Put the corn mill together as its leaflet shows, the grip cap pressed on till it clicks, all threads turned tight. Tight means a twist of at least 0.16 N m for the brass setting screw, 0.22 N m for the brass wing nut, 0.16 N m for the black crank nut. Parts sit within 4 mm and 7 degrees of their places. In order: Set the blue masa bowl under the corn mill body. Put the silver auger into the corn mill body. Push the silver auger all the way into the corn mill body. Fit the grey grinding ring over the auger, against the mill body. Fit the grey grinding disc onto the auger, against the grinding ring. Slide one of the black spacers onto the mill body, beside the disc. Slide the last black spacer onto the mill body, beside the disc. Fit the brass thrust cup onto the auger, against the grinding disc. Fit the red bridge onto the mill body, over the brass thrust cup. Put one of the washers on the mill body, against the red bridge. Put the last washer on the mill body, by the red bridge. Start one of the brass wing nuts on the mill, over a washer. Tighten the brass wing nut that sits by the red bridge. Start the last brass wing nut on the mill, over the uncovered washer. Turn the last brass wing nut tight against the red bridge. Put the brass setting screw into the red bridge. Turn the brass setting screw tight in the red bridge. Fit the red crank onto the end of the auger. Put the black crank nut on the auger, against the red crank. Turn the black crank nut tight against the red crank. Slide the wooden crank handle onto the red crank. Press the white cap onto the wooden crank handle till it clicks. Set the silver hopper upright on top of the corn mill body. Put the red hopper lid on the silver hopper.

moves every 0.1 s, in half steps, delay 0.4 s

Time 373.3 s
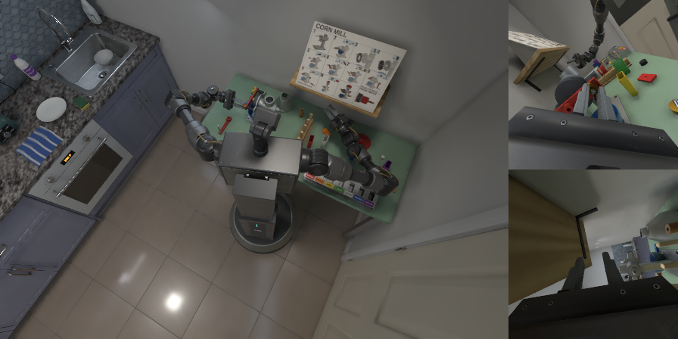C568 R585816465446475580476596514034e643818349 L468833484588500453474583451016e378791467

R406514491491474468500 L467500517
R408514491496474467500 L479500512
R409512494500474468500
R410512492504474468500
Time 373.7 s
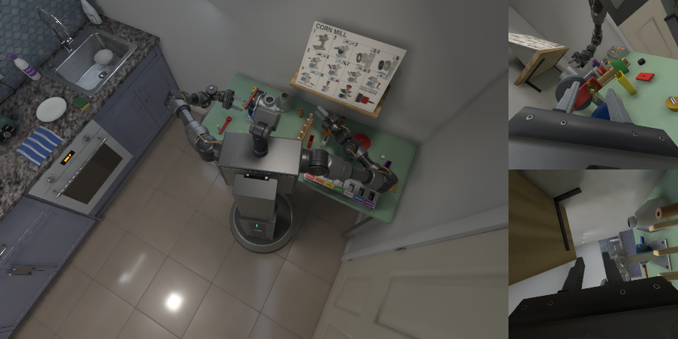C568 R569819464436489576489599505034e643819355 L465833484588500452473584452051e377792466

R412510493505474470500
R414510493507474471500
R414510493510474470500
R416512492514474471500
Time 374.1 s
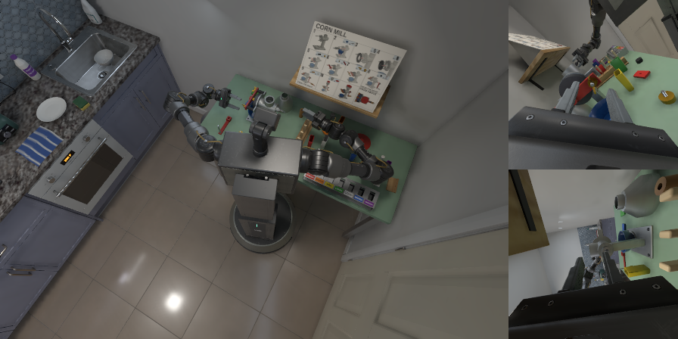C568 R550822462423507564511599502034e642824368 L461833487588500452474584452051e375795465

R419512491515474473497
R421512491515474473497
R423512492517476472496
R425514492519476473500
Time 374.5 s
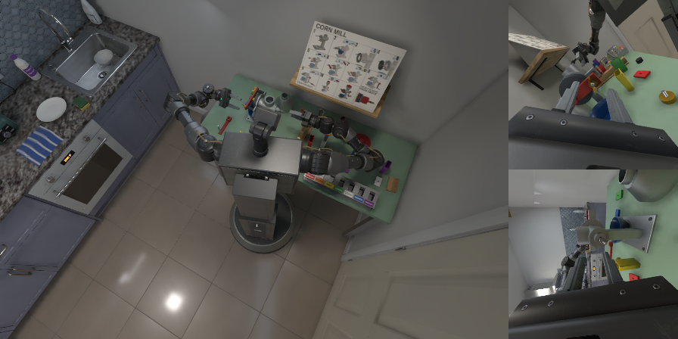C568 R533824461416521550530595511034e636829388 L461833487588500452474584452051e375795465

R425516492519476475500
R427518491521478475500
R427520491521478473500
R432522491521478473500
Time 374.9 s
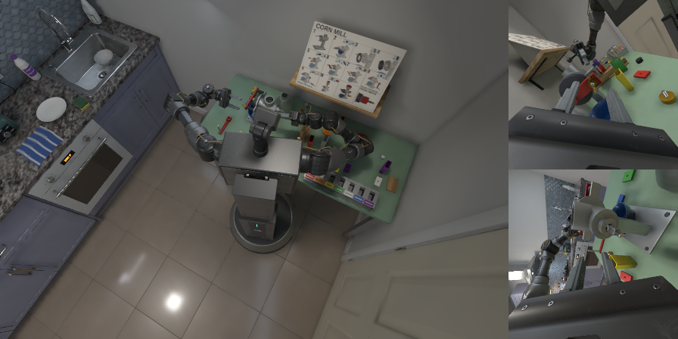C568 R516827460413533538544585528030e626830408 L461833487588500452474584452051e375795465

R434524491521480475500
R436528490523480476500
R436530490523480474500
R440534491524482472500
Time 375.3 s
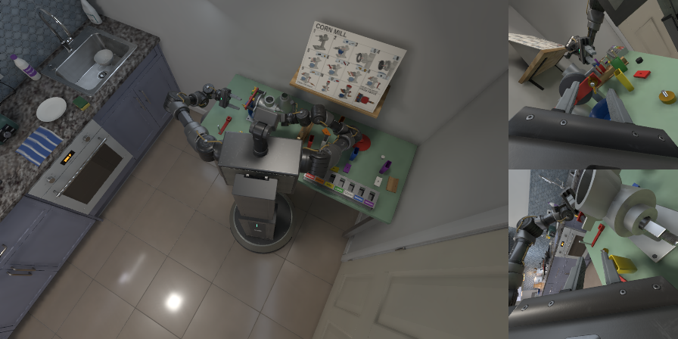C568 R503830459415542530552573545030e613829426 L461833487588500452474584452051e375795465

R442538492524482472500
R444542490524482472500e423474544
R448544492524484472500e427458544
R453546495524486472500e430450542
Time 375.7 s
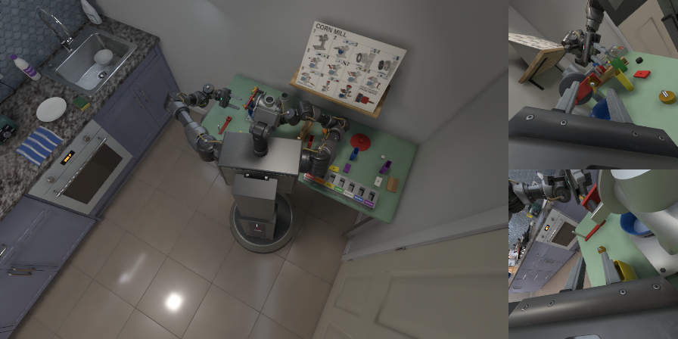C568 R488836457420555525556552565030e598826439 L461833487588500452474584452051e375795465

R455550496522486471500e426448539
R458554499522486469500e421462531
R459558504520486471500e415480517
R455566511513490479500e432516501
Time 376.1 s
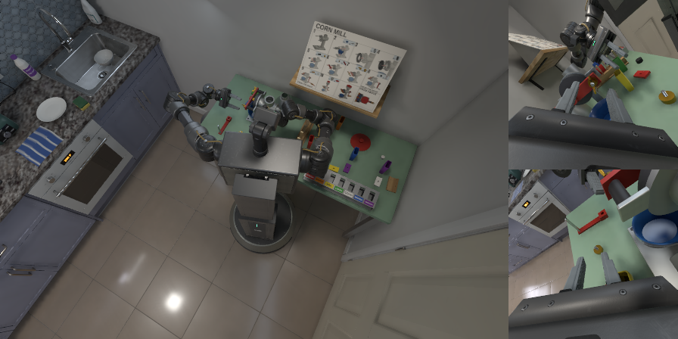C568 R476844455429565526555529578030e582820448 L461833487588500452474584452051e375795465

R450570518507496490500e450546486
R467550512503500497500
R488520505
hold
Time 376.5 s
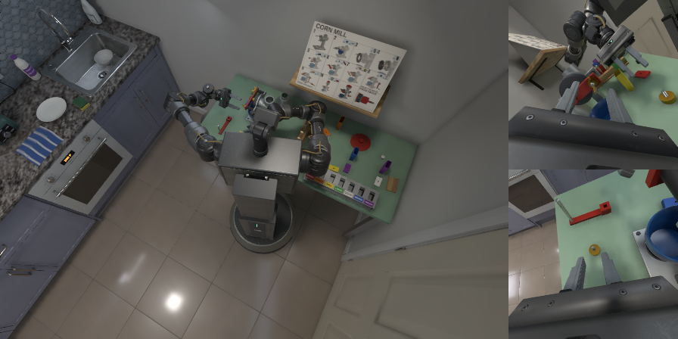C568 R467856455441575530550505586030e566813455 L461833487588500452474584452051e375795465

R502498501500500500500
R500500500
R500500500
hold
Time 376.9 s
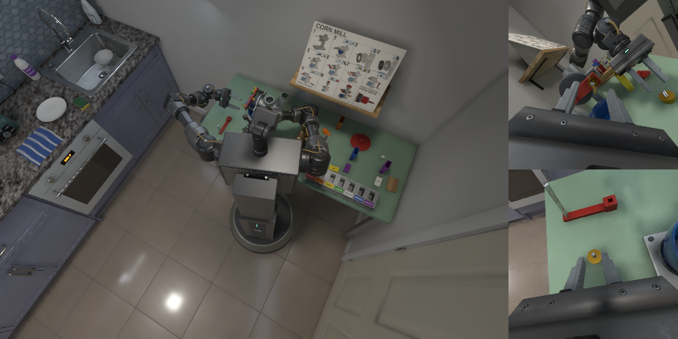C568 R460865458444577531549500587030e559819453 L461833487588500452474584452051e375795465

hold
L504500501
hold
L502500501
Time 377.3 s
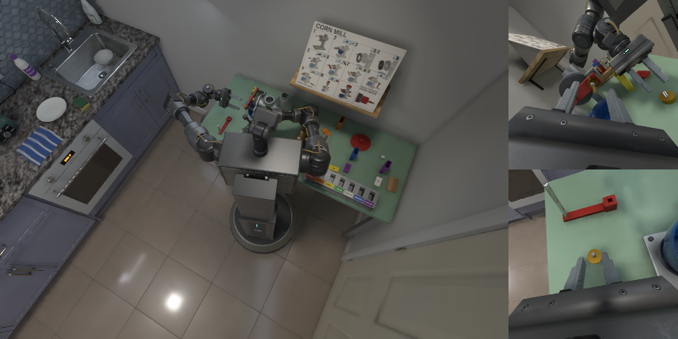C568 R460865458444577531549500587030e559819453 L461833487588500452474584452051e375795465

hold
hold
R487516506
R479530512
R480526510
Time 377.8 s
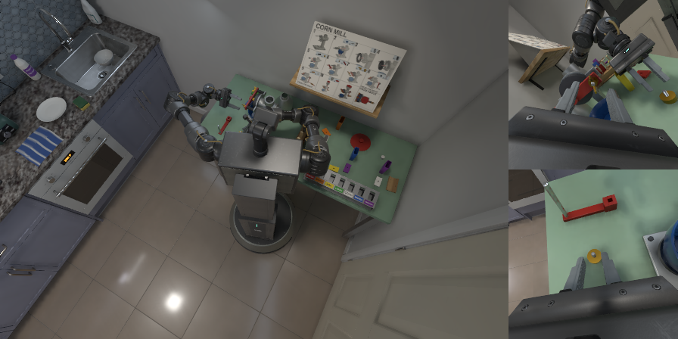C568 R461865458444577531549500587030e559819453 L461833487588500452474584452051e375795465

R490510505
hold
hold
hold
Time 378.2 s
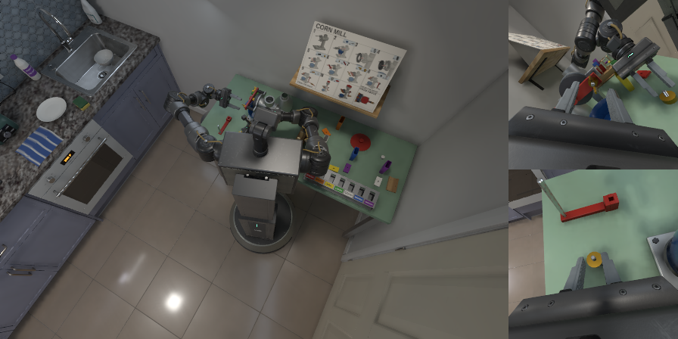C568 R458869460444577531549500587030e558822452 L461833487588500452474584452051e375795465

R500500500500500500470
hold
hold
hold
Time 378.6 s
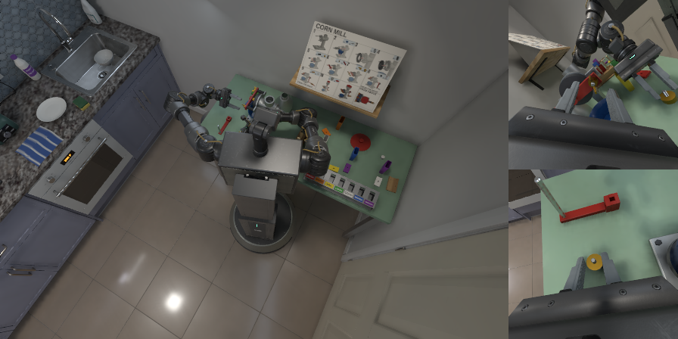C568 R457870460444577531549500587030e557823451 L461833487588500452474584452051e375795465

hold
hold
hold
hold
R500490500
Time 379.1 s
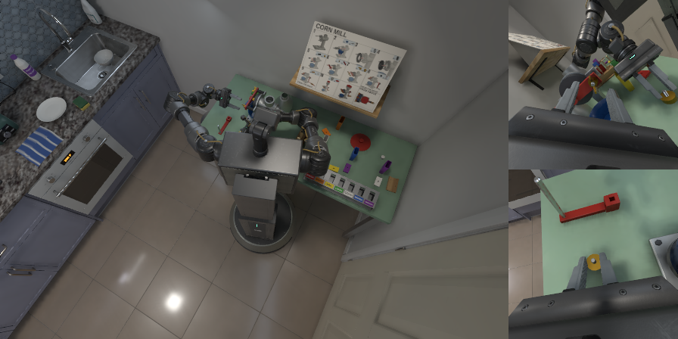C568 R457870460444577531549500587016e557823451 L461833487588500452474584452051e375795465

R500472500
R500466500
R501478498
hold
hold
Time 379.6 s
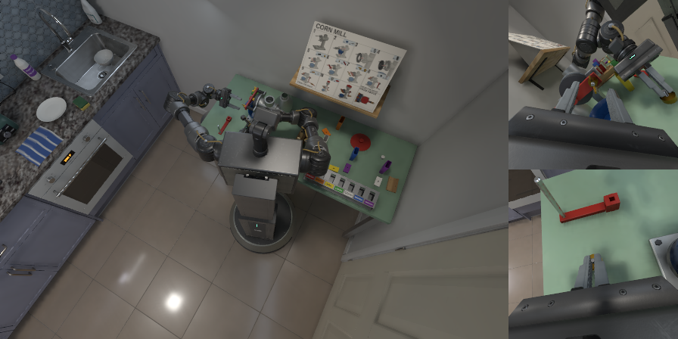C568 R457870460444577531549500587007e557822451 L461833487588500452474584452051e375795465

hold
R519468487499496510500 L487490483485496501500
R536436472498492518500 L476480465472492503500
R557422462495490528500 L474472452463490505500e438484453
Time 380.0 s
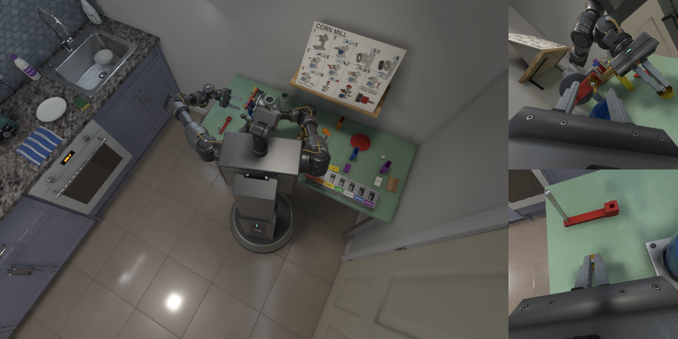C568 R457865460444577531549500587007e556819453 L461833487588500452474584452051e375795465

R564430458493488534500 L486468447463490505500e434488445
R571438462495486536500 L496470446463490505500e443494444
R576442468495486536500 L506470447463492505500e450498448
R578446473494486538500 L515472448461492504500e461508452
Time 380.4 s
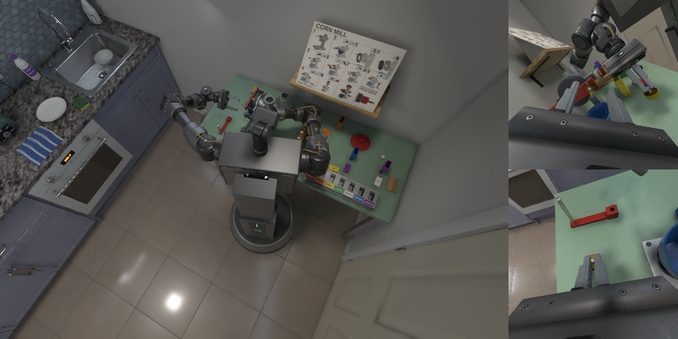C568 R462857456437572529545504589007e562818453 L458831483589496455474577441051e371794462

R581448478494486538500 L522476450461492504500
R583450483494488538500 L532478454463494503500
R588452488494488538500 L539478458463494503500
R588456495494488538500 L544482462461494502500
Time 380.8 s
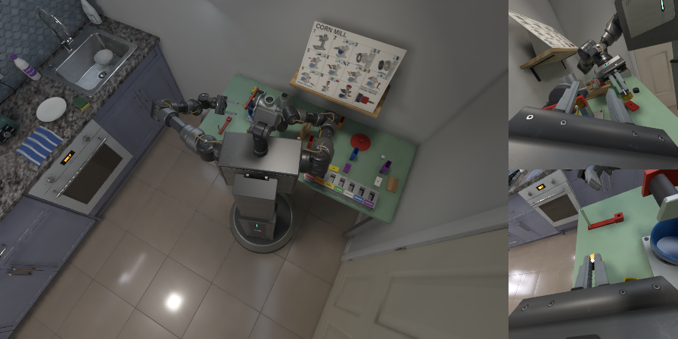C568 R476845449419556520535518592007e587824445 L458825472592488464477557421051e359792451

R590456500494488538500 L548484463461494502500
R589456504494490538500 L551486466461494502500
R588458507494490538500 L553488471461494502500
R588460514494490538500 L557490474461494502500e522520522
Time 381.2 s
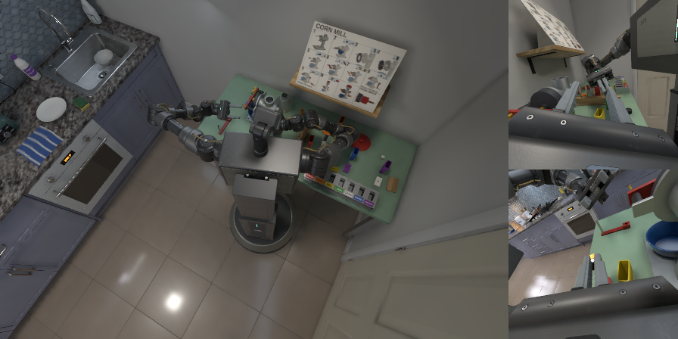C568 R491836446408537511523528593007e612830425 L463821464594482471479537409051e354793446

R589462518496490539500 L560492477462494500497e531526529
R589462523496490539500 L561494482462494500500e538528533
R586462526496490539500 L562496484462494500500
R585462530496490539500 L564496485462494500500
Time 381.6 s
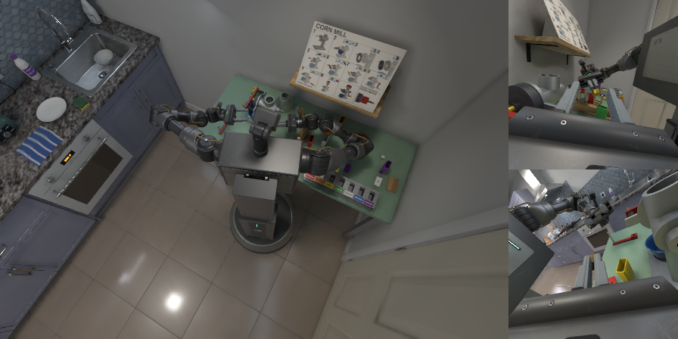C568 R511826446400509502505536593007e628830406 L475818456596477482483507402051e356797447

R584462533498490537500 L565496487460494500500
R584462540498492533500 L566498490461494498500
R579464542498494527500 L568498492461492498500e567552534
R550476529500496515500 L569498495463492498500e575550535
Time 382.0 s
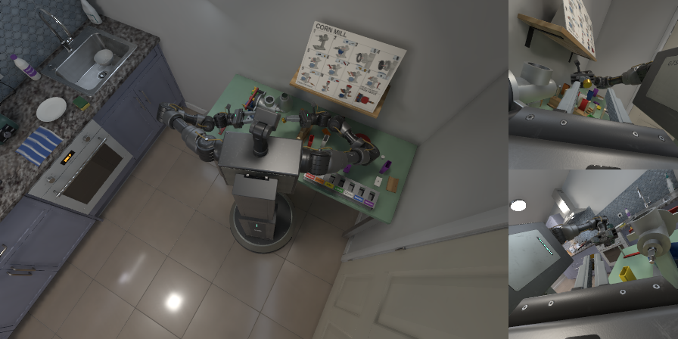C568 R529818451402482496489537592007e633829396 L487816452596474492487480403048e363802453

L569498495461494496500e581552530
R499496502 L570500499461494496500e585554523
L569500501462492494500e589558518
L572498504464490495500
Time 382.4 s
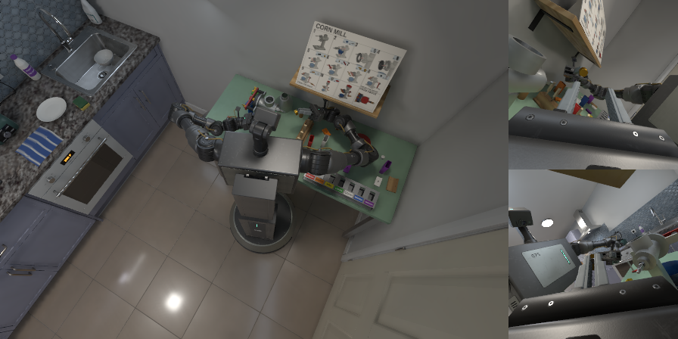C568 R544812457407464491478535591007e632831394 L499816451596473503491457410048e375812460

L573498507464490495500
L576496512463492492500
L575494516463492490500
L575490522467492491500e596526502
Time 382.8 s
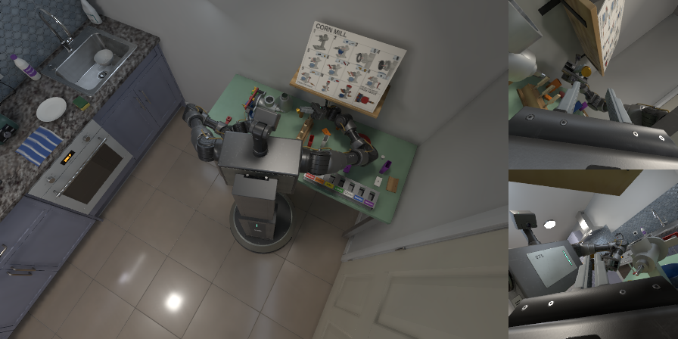C568 R547811459408462490476534591007e632831395 L515816450595473516493433426048e392823465

L570486525473492493500e591512504
L547488517
hold
L497498501500498500500
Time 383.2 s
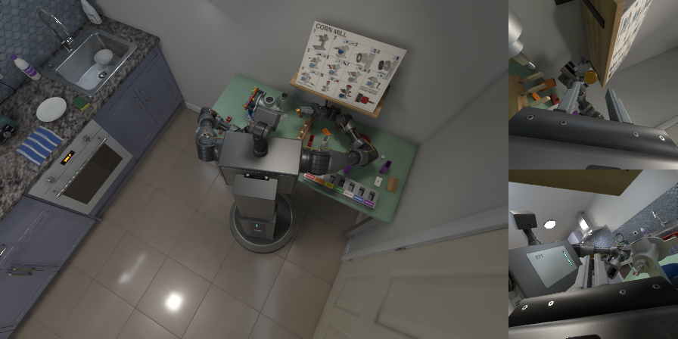C568 R547811459408462490476534591007e632832395 L531815453592473528493416446048e412834466

hold
L498500499500500500500
R500500500499500502500 L513498504500500500500
L532494510500498500500
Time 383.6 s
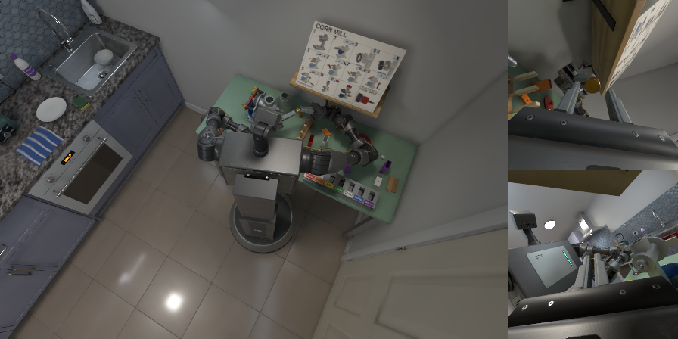C568 R547811459408462490476534591007e632832395 L539813456591474533492412453048e424835466

R500500500 L536492514
L525496508500498500500
hold
hold
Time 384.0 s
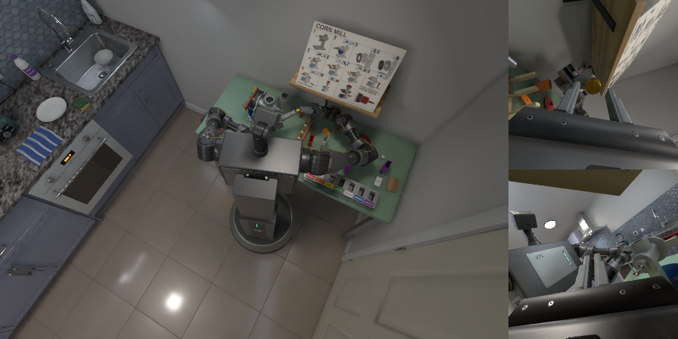C568 R547811459408462490476534591007e632832395 L539813456591474534492412454048e425835466

hold
L500500500500500500460
L500500500500500500460
L500498500500500500460
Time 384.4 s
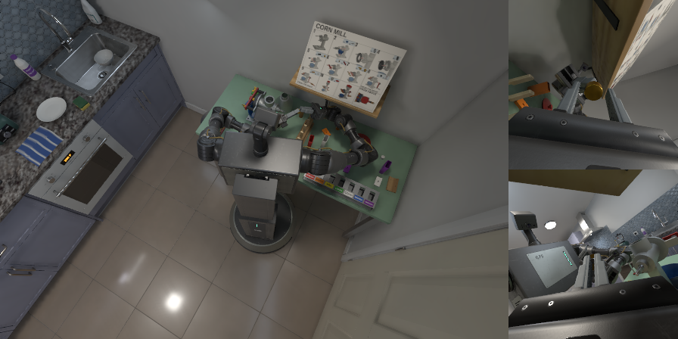C568 R547811459408461490476534591007e632832395 L545812458590474535493412454048e430835467

L498498499500500500460
L498500499500500500469
hold
L500500500
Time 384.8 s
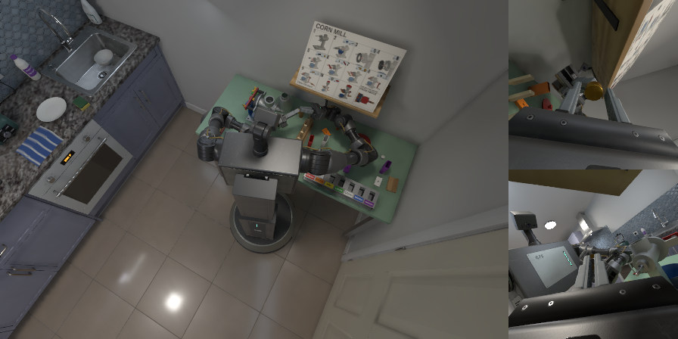C568 R547811459408461490476534591007e632832395 L545812458590474535493412454037e430835467

hold
hold
hold
hold
R500500500500500500517
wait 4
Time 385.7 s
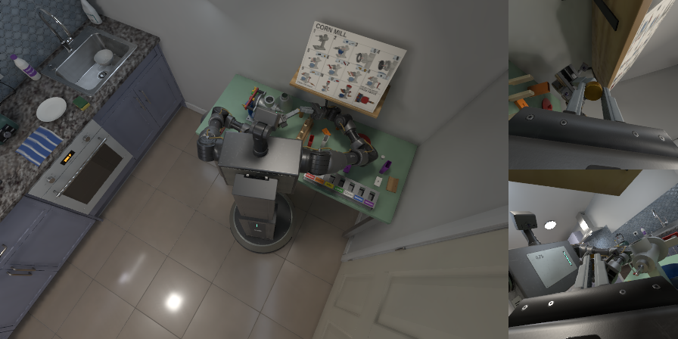C568 R547811459408461490476534591007e632832395 L545812458590474535493412454030e430835467

hold
R511504499 L482494496496506499500
R531512502 L449482488490514499500e441462521
R534514505 L424468488484524499500e407428533
R520508502 L415454498479528500500e388392540
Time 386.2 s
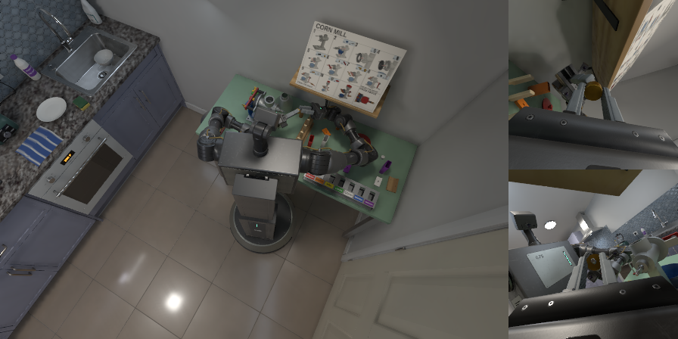C568 R547811459408461490476534591024e632832395 L545812458590474535493412454030e429835467

L415448515477530499500e380368533
R500500500 L416448527477532501500e375354516
L418458539476530503500e375362495
L415466548476530503500e378380475
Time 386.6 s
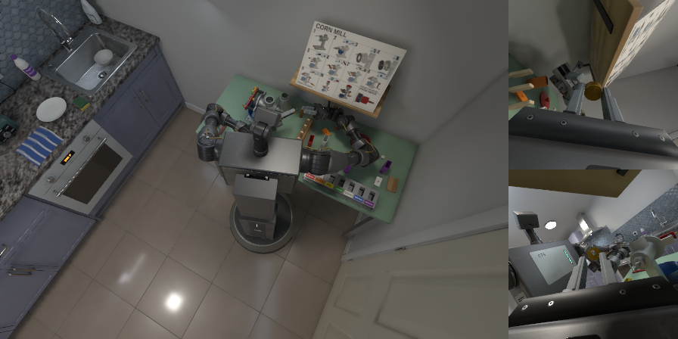C568 R552813459408461491476534591024e633831394 L536809456593476529489409460030e419828470

L415480556475530505500e395404462
L417492561475530507500e411432457
L420502567475528507500e429456460
L422512567474528508500e450474465
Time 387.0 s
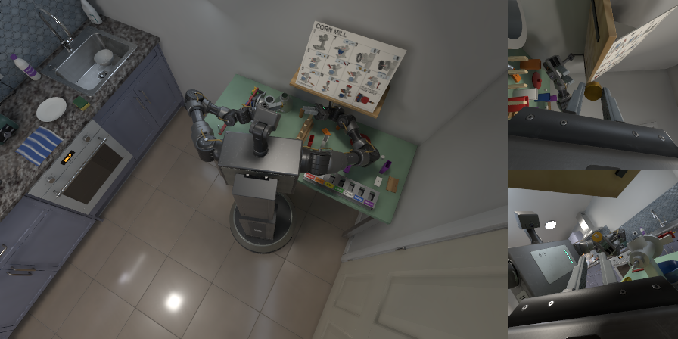C568 R552813459408461491476534591024e633830394 L520800461597480513483404478030e395801474

R500500500 L424524566476528509500e466490476
L424534566475528511500e482500486
L427546565475526511500e495512496
L429552563475526513500
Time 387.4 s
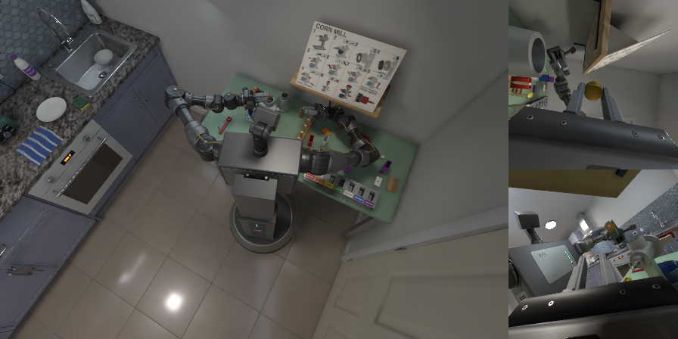C568 R552813459408461491476534591024e633830394 L503797473599484496484401499030e376786466

L435560559477526513500
L439566554479524514500
L442574549478524516500
L444582543477522518500
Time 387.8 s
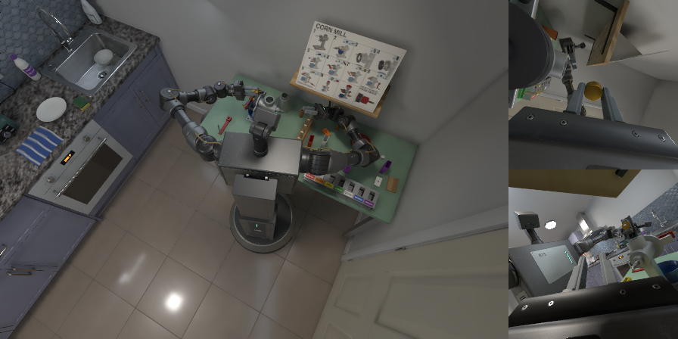C568 R552813459408461491476534591024e633831394 L487804487597489479493402518030e371786463

L459582531478522516500
L481580513482518515500
L500560500488514511500
L508530496494508506500
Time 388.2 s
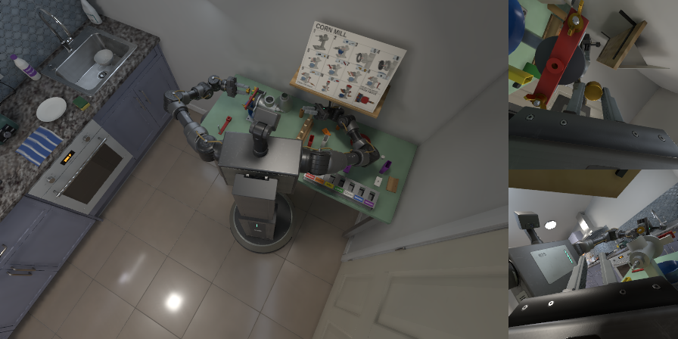C568 R552813459408461491476534591024e633831394 L474817498593495464508406534030e375794465

hold
hold
hold
L505502497500498500500
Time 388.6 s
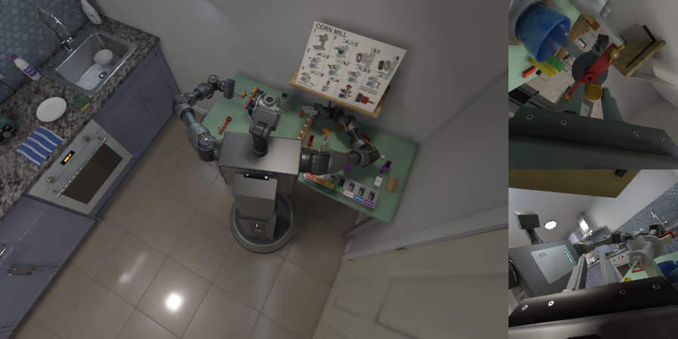C568 R552813460408461491476534591024e633831394 L468832503588500453523413544030e383804468

L510502495
hold
L505500497
hold
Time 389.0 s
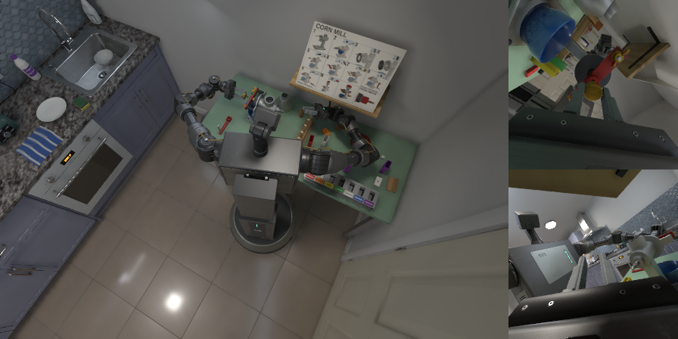C568 R552813459408461490476534591024e633831394 L468833502587500452524414544030e384804468

L500500500
hold
hold
L505498497503500499500
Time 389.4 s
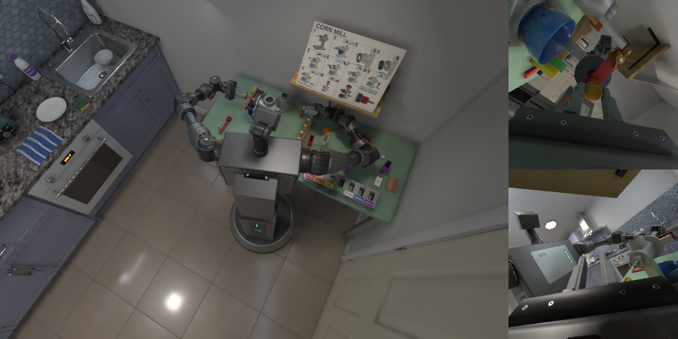C568 R552813459408461490476534591024e633831394 L470833502588500452524414544030e384804468

L508498496
L510498495
L510498495
hold
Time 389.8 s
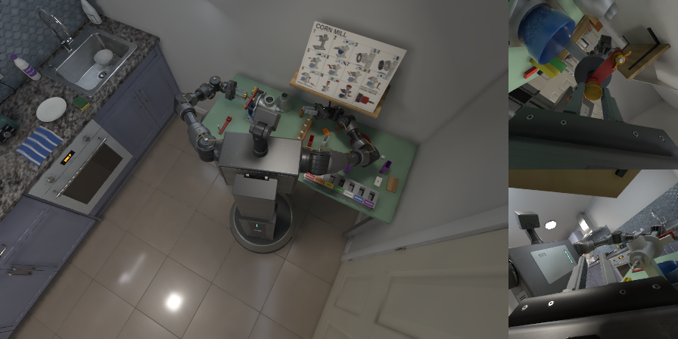C568 R552813459408461490476534591024e633831394 L470834502588500452524414544030e384804468

hold
hold
L506500496
L511500493
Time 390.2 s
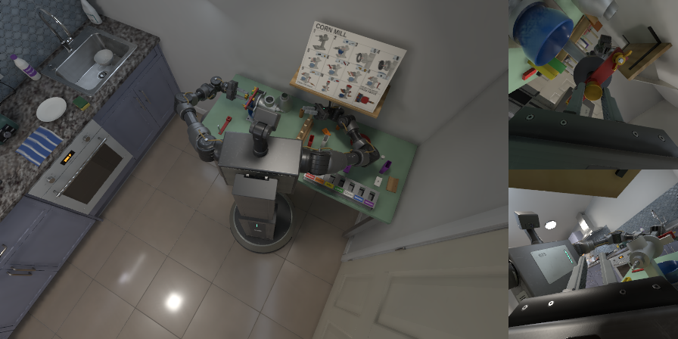C568 R552813459408461491476534591024e633831394 L472833501588500452524413543030e384803469

L515500492
L513498494
hold
L505498497
hold
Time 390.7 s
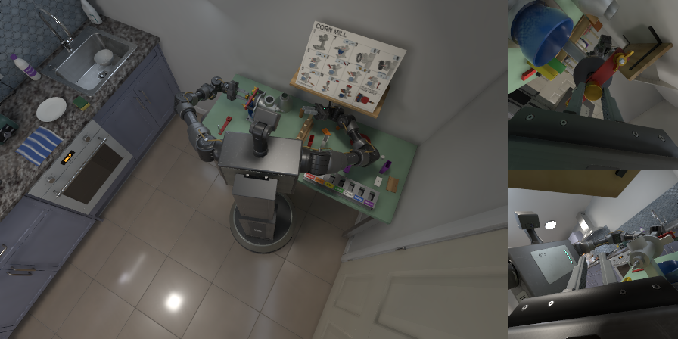C568 R552813459408461491476534591024e633831394 L473833500588500452524413544030e384803469

hold
L505498497541500477500
L505498497581500457500
L505498497604500445500
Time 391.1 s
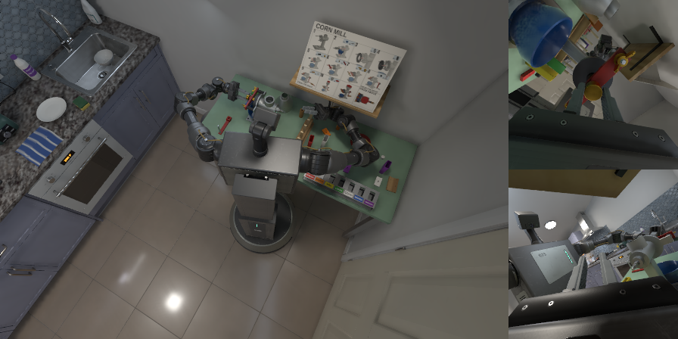C568 R552813459408461490476534591024e633831394 L474833500588500452524413543030e384802469

L505498497604500443500
L505498497606500444500
L505498497606500444500e526506511
L505498497606500444500
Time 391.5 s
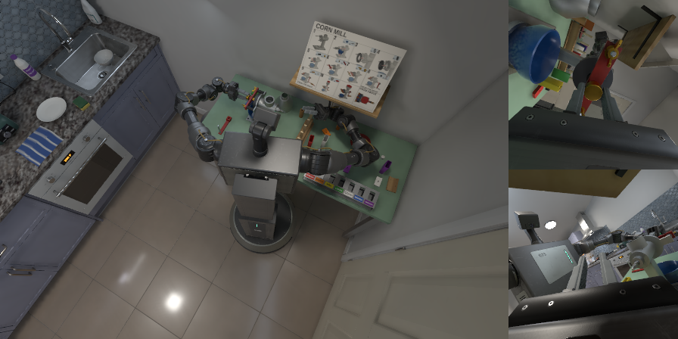C568 R552813460408461490476534591024e633831394 L474833500588500452506401511030e385802470

L505498497606500446500
L505498497606500444500
L505498497606500444500e513504504
L505498497604498443500e501496503
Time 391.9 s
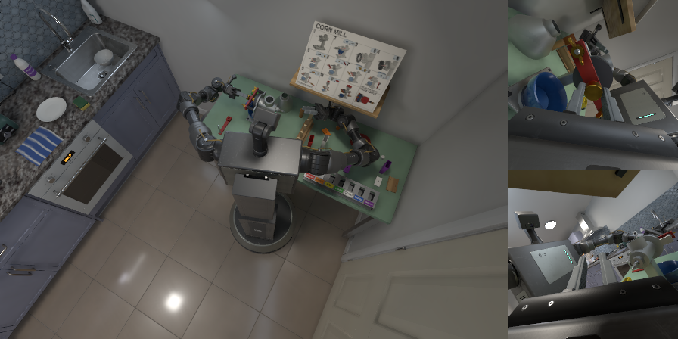C568 R552813459408461491476534591024e633831394 L474833499588500452473418450030e389804471

L505498497606500444500e498496499
L505498497606500444500e502498501
L505498497604500443500e500500500
L505498497604500443500e503498503
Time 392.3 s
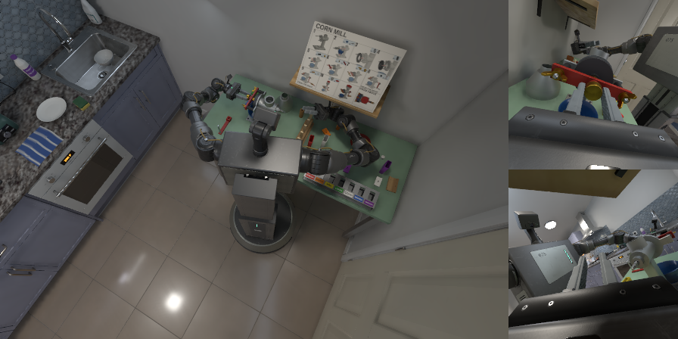C568 R552813460408461491476534591024e633830394 L474833499588500452452496412030e393806472

L505498497604500443500e501498503
L503498497606500444500e506500502
L503498497606500444500e510502503
L503498497606500444500e513504504
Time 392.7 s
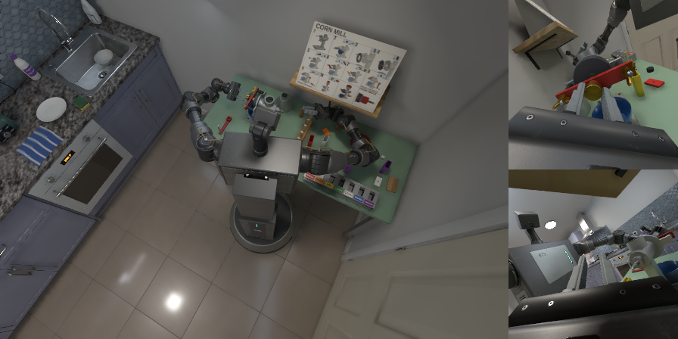C568 R552813459408461490476534591024e633830394 L474833499588500452466571438030e393806472

L505498497601500447500e513506504
L505498497566500465500
hold
L505498497507500498500
